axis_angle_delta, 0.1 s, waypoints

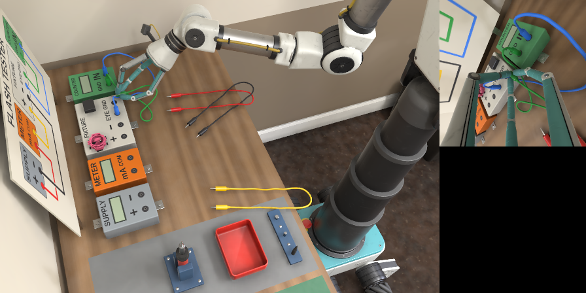R 592 -424 56, 75 2 -66, -66 -2 -75, 8, tips 0 -11 198, 10 2 199, -11 0 198. Base. Camera 616 388 981, -21 -51 -84, -95 31 5

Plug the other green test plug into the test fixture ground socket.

position: -0.3 0.1 -0.6; rotation: 0.13 0.92 0.36 0.4; gripper: 0.0; thumb: 0.0 0.1 -0.1; index: -0.5 0.2 -0.1; middle: 0.6 0.3 -0.2
base: 0.0 0.0 0.0
